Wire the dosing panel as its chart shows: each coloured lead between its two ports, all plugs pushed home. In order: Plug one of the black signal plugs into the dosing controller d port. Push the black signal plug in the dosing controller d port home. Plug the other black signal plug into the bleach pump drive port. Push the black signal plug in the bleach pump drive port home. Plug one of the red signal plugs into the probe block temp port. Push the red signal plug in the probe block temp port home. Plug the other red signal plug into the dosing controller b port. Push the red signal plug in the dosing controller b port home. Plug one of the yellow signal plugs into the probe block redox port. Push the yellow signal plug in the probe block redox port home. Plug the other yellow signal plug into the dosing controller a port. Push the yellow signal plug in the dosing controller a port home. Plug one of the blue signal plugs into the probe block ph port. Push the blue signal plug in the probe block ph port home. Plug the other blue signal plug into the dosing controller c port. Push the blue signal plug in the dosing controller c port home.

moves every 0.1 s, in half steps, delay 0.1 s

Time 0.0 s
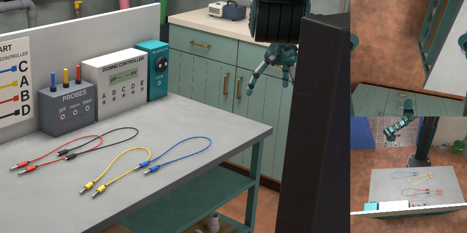C523 R581644657500600500444500583148t500416653i573542653m427542653e562566609

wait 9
R497500501500498500500
R485504503499490502500t500503501i497498501m503498501
R469510504497482505500t500509503i489494504m511494504
R461512504497478505500t500504500i496498500m504498500
R474508502498486504500t500507502i490494503m510494503
Rt500497498i504502498m496502498
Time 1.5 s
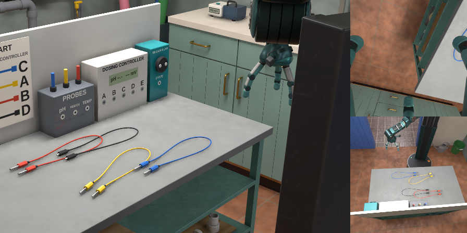C523 R576645657497600498436500577137t500422654i566538655m434538655e559568609

Rt500503501i496498501m504498501
R503500499t500513502i482490502m518490502
Rt500502500i500500499m500500499
Rt500494498i509505497m491505497
R496502503502500501500t500490497
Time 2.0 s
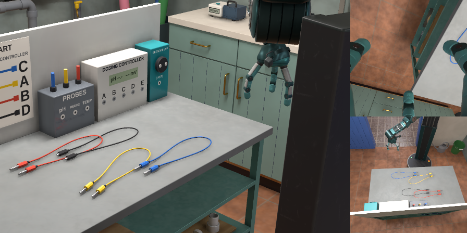C523 R575646657497600498434499575116t500430656i556532656m444532656e558568609

R488504505503496504500
R478506511504492505500
R466510518506488506500
R453516525507486508500
R439520529510482512500
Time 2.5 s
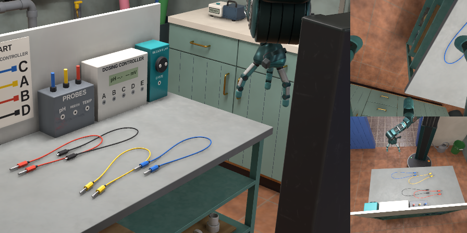C523 R570647660494600501430495572142t500421653i569540653m431540653e557568609

R426522529511476513500e471546491
R416520530515472515500e464546492
R405522526516468517500e462558487
R397520523517466518500
R388520515517462518500
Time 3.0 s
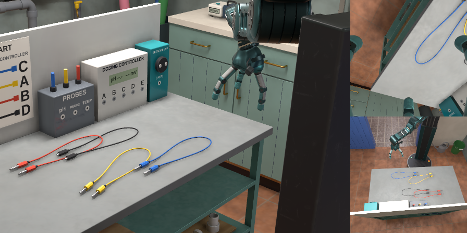C523 R550652667481598509418479554142t500421653i569540653m431540653e548582606

R383516508519460519500
R378514496519456519500
R377510485521454520500
R376506473522452518500
R378500460522452518500
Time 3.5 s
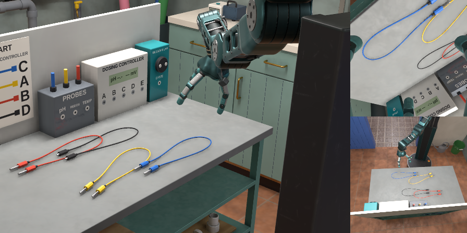C523 R523656669463592513410461520142t500421653i569540653m431540653e537599598

R384496450522452518500
R390494442522452518500
R400490433521452516500
R408486426522454514500
R420484421522456514500
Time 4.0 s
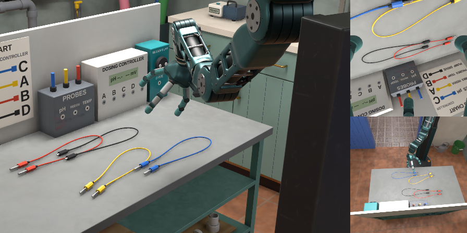C523 R489655655443582509420448469142t500421653i569540653m431540653e529615584

R431484421520460513500
R441482423519462512500
R450482428517466511500
R460484434515468510500
R468486440514474507500
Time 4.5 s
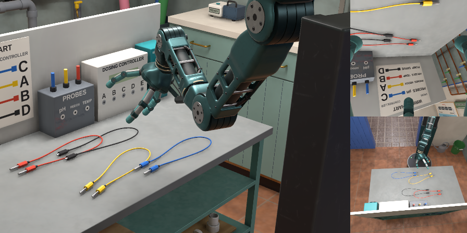C523 R471650635433574501443450434142t500421653i569540653m431540653e527626569

R477488449511478506500
R483490459509484505500
R488492471504488505500
R493496483503492504500
hold
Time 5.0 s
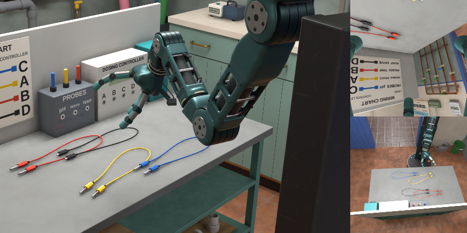C523 R465647622430571496459455421142t500421653i569540653m431540653e528631562

hold
hold
B500500497
B500500488
B500500474
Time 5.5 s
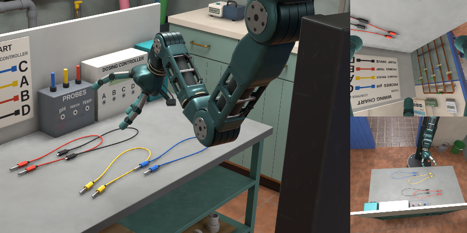C523 R465647622429571495460455420142t500421653i569540653m431540653e528631561

R502498501 B500500460
R504498502 B500500448
B500500438
R504500501 B500500430
B500500424
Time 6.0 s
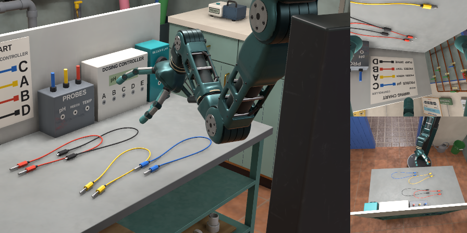C523 R483647635430571506449455427142t500421653i569540653m431540653e537631566

R502500501500502500500 B500500421
B500500421
B500500423
B500500427
B500500434
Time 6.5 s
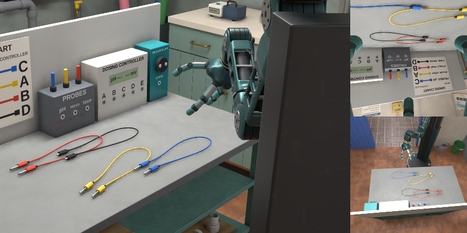C523 R522647651434571525430455445142t500421653i569540653m431540653e554631570

R498500500 B500500443
B500500454
B500500467
R496500500 B500500480
B502500493
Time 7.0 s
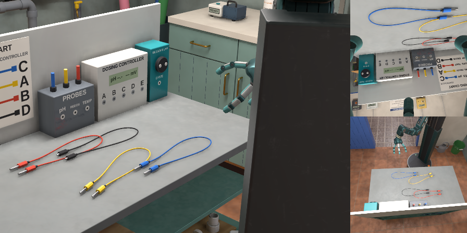C523 R550647656440571538421455459142t500421653i569540653m431540653e566631571

R496500499500498500500 B508500499
B518500501
B529500501
B540500501
B549500500
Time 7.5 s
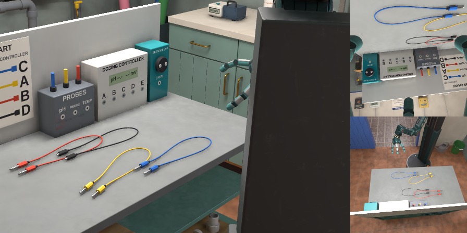C523 R551646662440570538421455459142t500421653i569540653m431540653e567631577

B557500500
B563500500
B567500500
B570500500
B571500500
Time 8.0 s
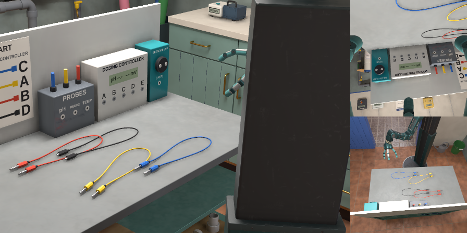C523 R553647692440571538421455459142t500421653i569540653m431540653e568631607

B570500500
B567500500
B562500500
B556500500
B548500500
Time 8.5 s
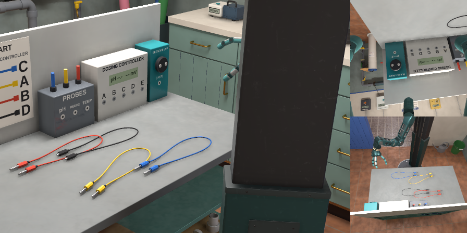C523 R554647728440571538421455459142t500421653i569540653m431540653e569631642

B539500500
B528500500
B518500500
B508500501
B501500507
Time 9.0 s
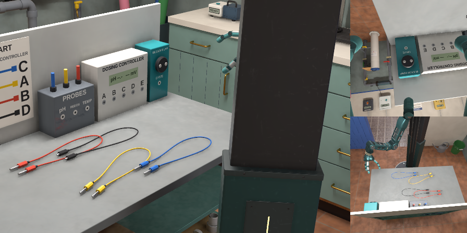C523 R555647747440571537421454459142t500421653i569540653m431540653e570631660

B499500519
B499500532
R496500502 B500500544
B500500555
R496502502 B500500564
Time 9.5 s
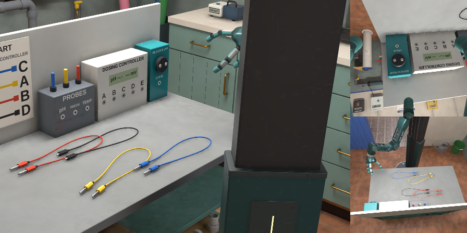C523 R546646745438570534424455454142t500421653i569540653m431540653e565631661

B500500572
B500500577
B500500581
R498500500 B500500581
B500500581
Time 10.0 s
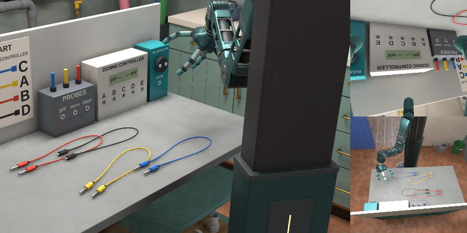C523 R506647734431571516439455435142t500421653i569540653m431540653e549631659

B500500577
B500500572
B500500565
R503498499 B500500556
B500500545
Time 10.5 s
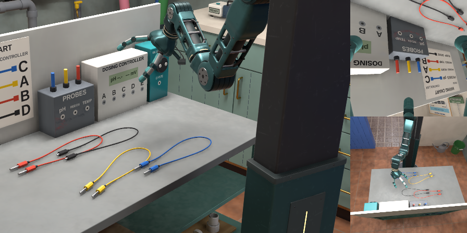C523 R471647714429571497458455421142t500421653i569540653m431540653e533631652

R504500502 B500500533
B500500520
B500500508
R503500502
hold
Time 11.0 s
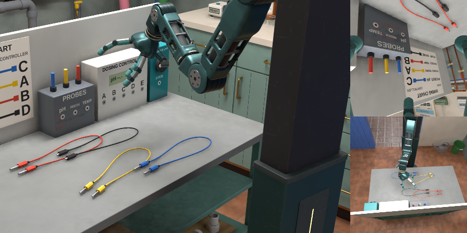C523 R460647703430571489467455417142t500421653i569540653m431540653e528631648

hold
hold
hold
R487498491501492498500t500505500i498499500m502499500
R474498481505484496500t500508500i494497500m506497500
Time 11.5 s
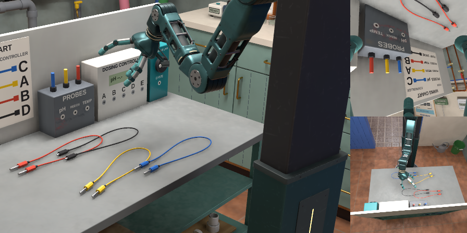C523 R460647703430571489467455417142t500421653i569540653m431540653e528631649

R461496472506476494500t500511500i491495500m509495500
R456496469506472494500t500509500i491495500m509495500
R452496467508472495500t500506500i491495500m509495500
R454496468509472494500t500504500i491495500m509495500
R455496467507472493500t500505500i491495500m509495500
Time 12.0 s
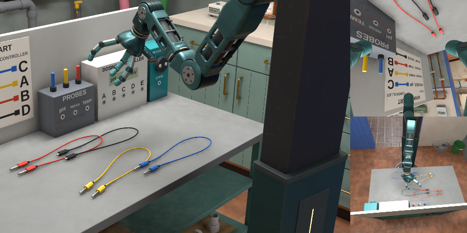C523 R450646696437575478485461409114t500434653i556532653m444532653e522629649

R454494468509472494500t500506500i491495500m509495500
R453496465508472495500t500507500i491495500m509495500
R453496465508472495500t500508500i490494500m510494500
R453494465506472494500t500508500i490494500m510494500
R455494467509472494500t500508500i490494500m510494500
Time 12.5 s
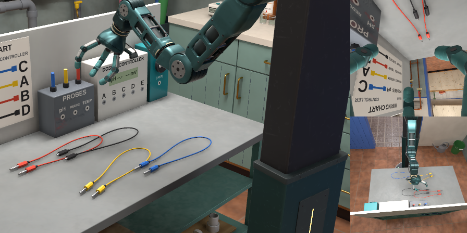C523 R438645687449580469506468406085t500445653i542524653m458524653e514625649

R455494467509472494500t500508500i489494500m511494500
R455496467508472495500t500511500i489494500m511494500
R455494466508472495500t500512500i489493500m511493500
R457496468508474495500t500512500i489494500m511494500
R465496473506478494500t500513499i494497499m506497499
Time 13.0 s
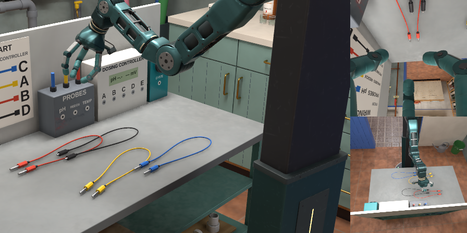C523 R427644678462585463529473408051t500460653i526515653m474515653e504618648

R475496479505484496500t500513499i496497499m504497499
R486496489503492499500t500503499i495497498m505497498
Rt500508497i485491494m515491494
Rt500503500i500500501m500500501
Rt500502501i504502502m496502502
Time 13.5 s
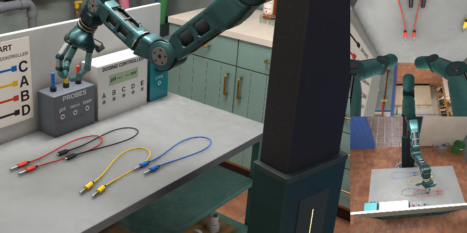C523 R422643674467587462537475411022t500475651i514508650m486508650e499615648

R500502500t500501502
R500506500
R500516500e500516500
R501528498e500530500
R500538500e500540500
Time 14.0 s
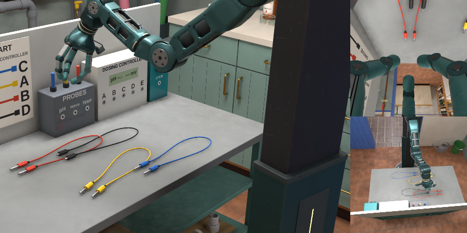C523 R422646674467587462537475411030t500477652i520512653m480512653e499616647

R500546500e500542500
R500554500e503546499
R500550500e503544499
R500542500e500542500
R500540500e500542500
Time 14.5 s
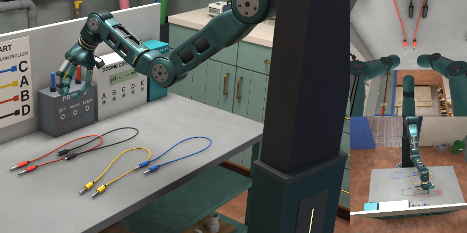C523 R422658674467587462537475411030t500477652i520512653m480512653e500627647

R500540500e499542502
R500542500e500542500
R500540500e500540500
R500538500e500540500
R500540500e500542500
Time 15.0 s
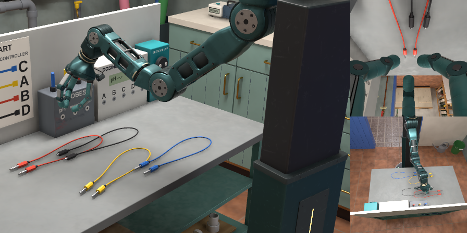C523 R422668674467587462537475411030t500477652i520512653m480512653e500638647

R500542500e500544500
R502544501e500544500
R502544501e500542500
R500542500e500540500
R500540500e500540500
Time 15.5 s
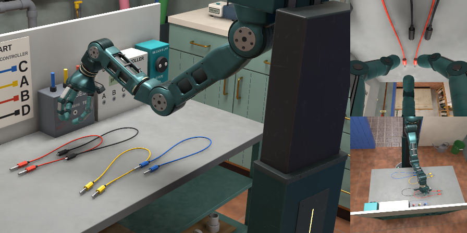C523 R422680674467587462537475411030t500477652i520512653m480512653e500649647

R500538500e499540502
R500540500e499542502
R500540500e499542502
R500538500e497540501
R500528500e496538502
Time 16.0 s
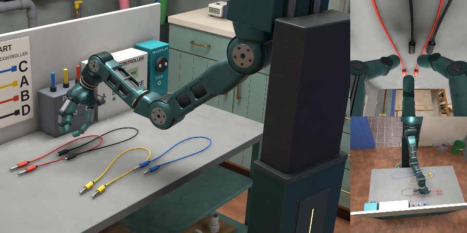C523 R422690674467587462537475411030t500477652i520512653m480512653e500659647

R500516500e496524502
hold
hold
hold
hold
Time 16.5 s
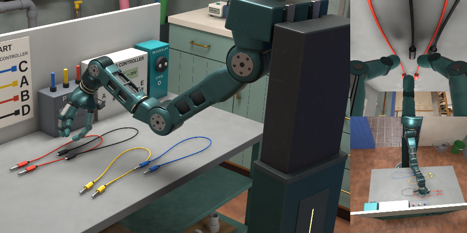C523 R422693674467587462537475411030t500477652i520512653m480512653e499664648

hold
R500506496495500504500
R498512492489500510500
R496516488484500514500
R496516488480500516500
R495518485479502518500
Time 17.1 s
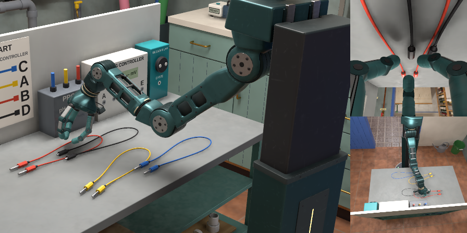C523 R422695673464583458538472412030t500477652i520512653m480512653e501666648

R495520485480502516500
R495524485484500514500
R496528488489500510500
R495530492494500506500
R496524495
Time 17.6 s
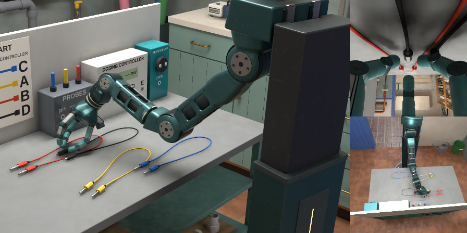C523 R420700668453569445542463417030t500477652i520512653m480512653e506670648

R499514497
hold
R501508498t500498501
hold
Rt500497501
Rt500501501i498499500m503498500
Rt500503501i496498500m505497500
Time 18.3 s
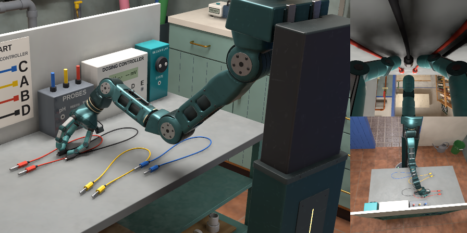C523 R419703668451568445543464417029t500478652i520511652m480512653e507671647

Rt500504501
Rt500504500i496498500m505497500
Rt500504500i496498500m505497500
Ri496498500
R501498498t500502499i497498498m504498498
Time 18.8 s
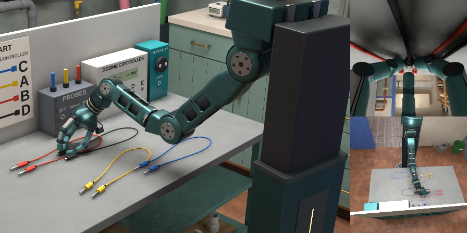C523 R419703668452568445543463417016t500485652i515509652m486508653e507671647

R500474500t500507497i491495495m508495495
R501446503500502500500t500509496i488493494m510494494
R511420519502510501500t500506498i493496497m504498498
R527414539500520500500t500504499i494497498m499501501
R543430559500528500500t500505498i493496497m499500501
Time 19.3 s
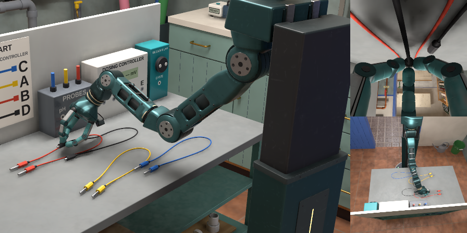C523 R420694669450568447540464416007t500486652i514508652m495503648e506670648

R555458570497536501500t500507497i492495496m501499500
R561478575497540501500i491495495m503498498
R561486575500540500500t500508496i490494495
R561488575501540498500
R561488575499540497500t500507497i491495496m500500501
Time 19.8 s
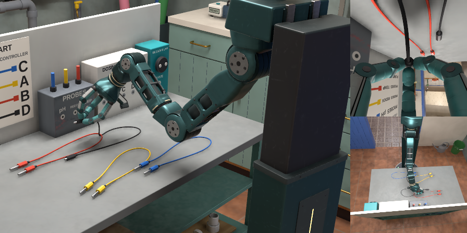C523 R434682687435568464512463408007t500486652i514508652m495503648e513672652

R561490572498538499500t500506497i492495496m499501501
R561490572500538500500
R561490572501540498500t500505497i493496496
R559492571501540498500
R559494571501540498500t500507497i492495496m501500499
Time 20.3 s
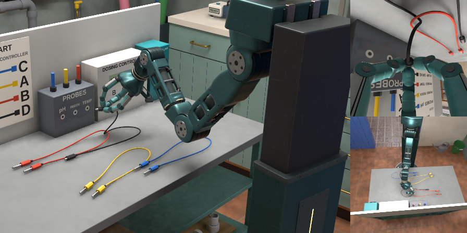C523 R449680707427568489479463410008t500486652i514508652m494503649e520674656

R559496571500540500500t500505498i494496497m499500500
R558496573500540500500i495497498m498501501
R558496573501540498500
R558496573501540498500i494496497m499500500
R559498571502540501500i494496497
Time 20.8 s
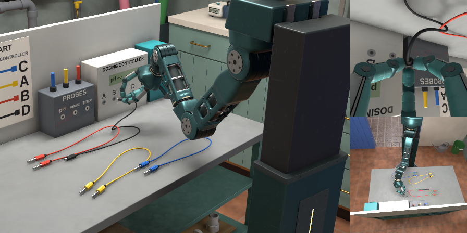C523 R465678726429568515448463423009t500486652i514508652m493504650e524673660

R559498571502540501500
R555498573500542500500
R542500579500540500500m501500500
R527504581500536500500
R504508569501524498500
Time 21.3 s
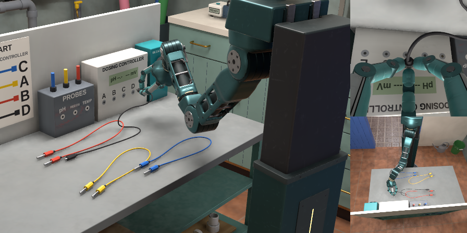C523 R479678746438568540425463446009t500486652i514508652m493504649e526670666

R486508548501512498500t500506497i492495496m502499499
R482506524t500507497i491494495m503498499
R491502506500502500500t500508496i490494494m504498498
Rt500505498i494496497m499501501
Rt500506497i493495496m499500500
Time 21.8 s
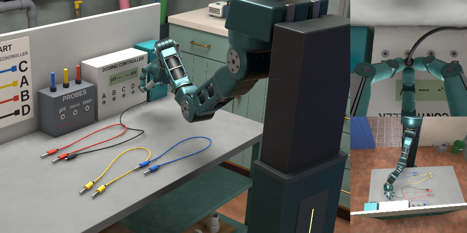C523 R478680758444568547419463455007t500486652i513508652m495503649e523664671

R500502500502500501500t500507497i491494496m501500500
R495518504506498506500t500506498i493496497m499500500
R491536506510498511500t500505498i495496497
R490540508510498511500i494496497
R489532510508498510500t500504498i495496497m498501501
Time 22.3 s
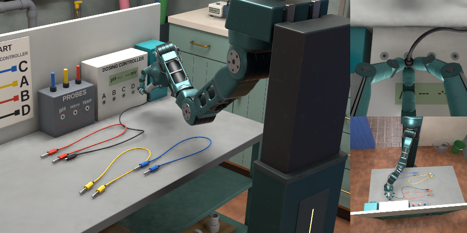C523 R477683758441564549420462453008t500486652i514508652m494503649e525667668

R493518507506498506500
hold
Rt500505498
Ri495496497
R500500500m501500500
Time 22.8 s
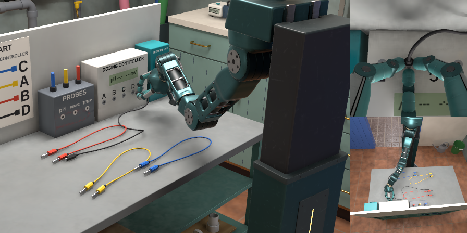C523 R476687760437559550423460451009t500485652i514508652m493504650e526669667

R499500502497504498500
R498500503494508494500
R497498501493508493500
R497498501494508494500
hold
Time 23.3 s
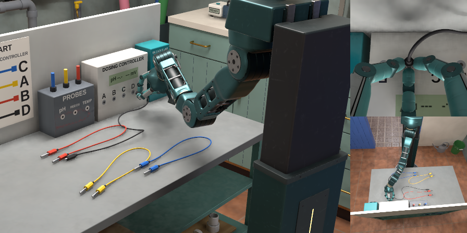C523 R476687760441563551420461455009t500486652i514508652m493504650e524667668

R500500500499502497500
hold
hold
R499498502497498498500
R495498504493496496500
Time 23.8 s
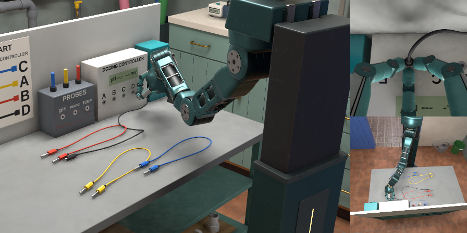C523 R476687760444565551418462458009t500486652i514508652m493504650e523666668

R491498506494498494500
R489500510
R490498508498500499500
R495498504
R497498501
